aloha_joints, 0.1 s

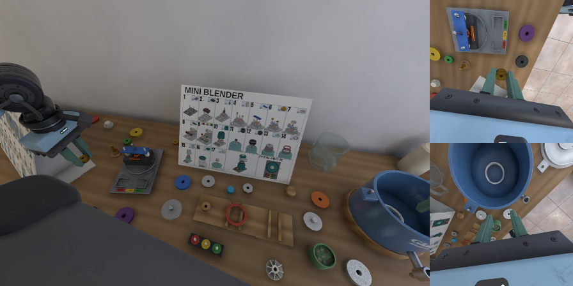R joints 124 65 -90 112 -86 93 77, 462 -336 215, 1 1 -100, -50 -87 -1, 38. L joints 124 101 -93 129 -89 93 127, 314 468 187, -1 0 -100, -99 -16 1, 23. Torso joints 392. Base. Head 22 48. Camera 192 30 554, 62 25 -74, 37 -93 0
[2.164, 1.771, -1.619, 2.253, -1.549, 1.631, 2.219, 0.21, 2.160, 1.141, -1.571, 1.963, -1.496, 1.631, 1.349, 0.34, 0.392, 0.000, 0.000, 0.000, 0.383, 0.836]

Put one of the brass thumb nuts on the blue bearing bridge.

[2.130, 1.664, -1.627, 2.149, -1.566, 1.592, 2.222, 0.15, 2.160, 1.141, -1.571, 1.962, -1.496, 1.631, 1.349, 0.34, 0.392, 0.000, 0.000, 0.000, 0.383, 0.836]
